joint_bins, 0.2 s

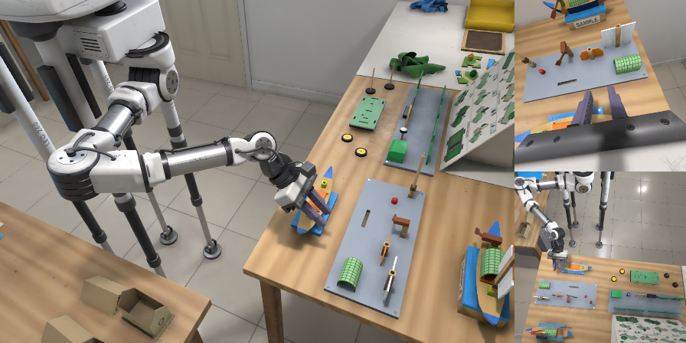R joints 82 92 -98 129 48 -57 -117, 748 -120 98, 69 -2 -72, -3 -100 0, 28. Torso joints 622. Base. Camera 874 -643 744, -35 64 -68, 91 41 -8

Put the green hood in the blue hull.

121 129 127 99 140 144 109 142 128 128 128 128
